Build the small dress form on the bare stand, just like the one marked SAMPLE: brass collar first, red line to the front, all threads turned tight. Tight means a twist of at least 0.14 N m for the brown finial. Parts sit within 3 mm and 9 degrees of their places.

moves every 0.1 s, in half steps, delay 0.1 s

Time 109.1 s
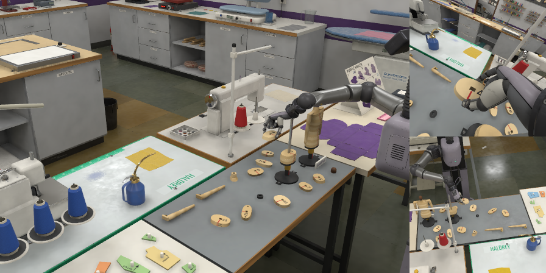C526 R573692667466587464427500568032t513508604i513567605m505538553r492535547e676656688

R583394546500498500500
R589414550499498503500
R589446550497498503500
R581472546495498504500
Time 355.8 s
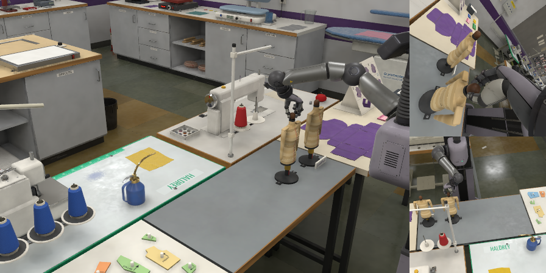C526 R596679680500600500594500535017t513524604i520554605m504554605r492535547e645624651

R499498496500474500500t500498500i500502500m500502500
R500498496500430500500t500497500i500503500m500503500e538456499
R500498496501394502500t500496500i500503500m500503500
R501498497501378502500t500493500i500506500m501507500r500499503
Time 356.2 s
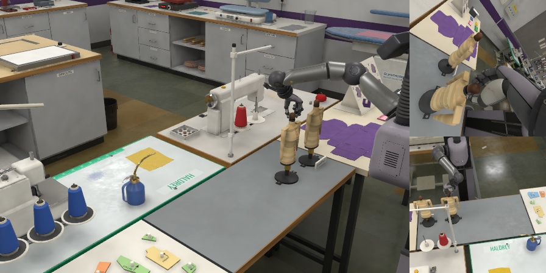C526 R596679680500600500590500544023t513522604i520558605m504558605r492534548e646622651

R503498497500370500500r500499505
R501498497502368499500m501503500r500500506
R500498496502368499500
R500496496500368500500r500500503
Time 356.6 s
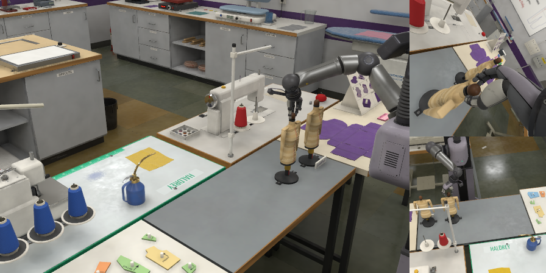C526 R596679680500600500542500591035t512516604i520563605m505564605r492533552e659614653

R500496496500368500500
R500496496501368502500
R502498495501368502500
R500498496501370502500t500504500i500495500m500496500
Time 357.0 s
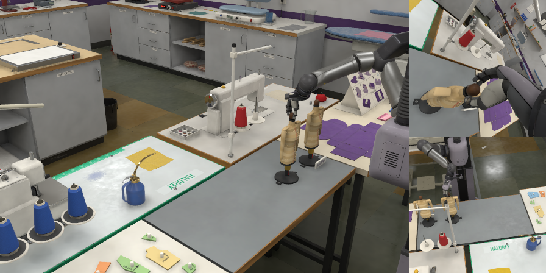C526 R596679680500600499464501593035t512515604i520563605m505563605r492534555e680614663

R501498497503386501500t500505500m500495500
R500498500503406501500i500494500m500495500
R500498500503434501500t500504500i500494500m500495500
R500498500501460502500i500494500m500495500
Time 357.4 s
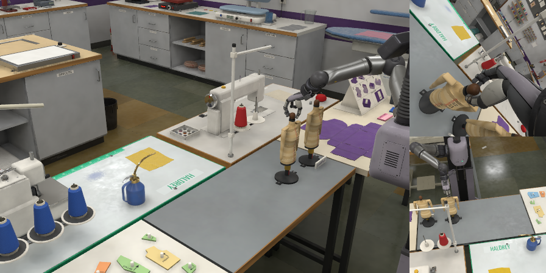C526 R596679679500600499420501560027t513519604i520559605m505559605r492533555e689620668

R499498498501488502500t500503500i500494500m500495500
R499498498500516500500t500499501i500499500m500497500
R499500496499558498500t501508498i499495498m500496498r500500499
R500500496499594498500t502518494i498491496m500492496r500500498
